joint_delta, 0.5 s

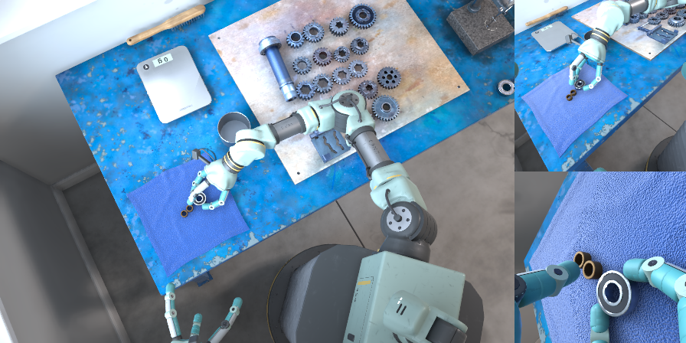R joints 49 56 -55 106 -111 49 -30, 563 -184 19, 48 65 -59, -35 -48 -81, 44, tips 0 -28 146, 27 15 146, -26 15 147. L joints 61 37 -22 120 -106 96 -105, 437 74 279, 12 -89 -44, -89 -29 34, 142, tips 0 82 147, 71 -41 147, -71 -41 147. Torso joints 350. Camera 336 17 1327, 6 -24 -97, -96 -28 1

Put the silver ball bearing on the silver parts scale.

R505502501504499505504460t500515495i481489492m520489491
